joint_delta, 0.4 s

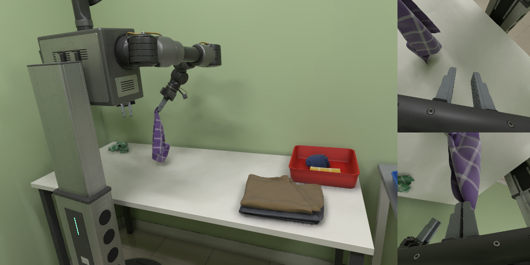R joints 83 17 -94 90 -64 27 29, 441 -7 325, -43 45 -78, -68 -73 -4, 2. L joints 94 40 -121 105 -48 32 19, 405 200 290, -43 -44 -79, -68 73 -3, 27. Torso joints 930. Base. Camera -743 -928 636, 83 48 -30, 48 -87 -8

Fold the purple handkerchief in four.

R576445457499437517419498 L425538522438552566522500 B500500500
